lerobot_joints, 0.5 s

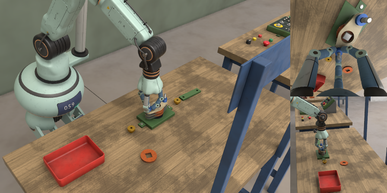R joints -5 17 97 -1 54 13, 476 45 78, 1 1 -100, 99 -14 0, 14, tips 0 -15 146, 13 8 147, -14 7 146. Torso joints 190. Base. Camera 971 -649 791, -47 63 -61, 78 62 5
{"j1.pos": -5.2, "j2.pos": 17.5, "j3.pos": 97.2, "j4.pos": -0.6, "j5.pos": 54.5, "j6.pos": 13.3, "grip.pos": 10, "thumb_x.pos": 0.0, "thumb_y.pos": -15.0, "thumb_z.pos": 146.2, "index_x.pos": 13.2, "index_y.pos": 7.7, "index_z.pos": 146.5, "middle_x.pos": -13.7, "middle_y.pos": 7.1, "middle_z.pos": 146.4, "t1.pos": 190.0, "forward.pos": 0.0, "left.pos": 0.0, "turn_left.pos": 0.0}

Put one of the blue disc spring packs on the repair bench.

{"j1.pos": -5.1, "j2.pos": 15.4, "j3.pos": 92.0, "j4.pos": -0.5, "j5.pos": 61.7, "j6.pos": 13.2, "grip.pos": 0, "thumb_x.pos": 0.0, "thumb_y.pos": -6.9, "thumb_z.pos": 143.0, "index_x.pos": 2.2, "index_y.pos": 1.0, "index_z.pos": 140.5, "middle_x.pos": -2.6, "middle_y.pos": 2.1, "middle_z.pos": 140.5, "t1.pos": 190.0, "forward.pos": -0.1, "left.pos": 0.0, "turn_left.pos": 0.0}
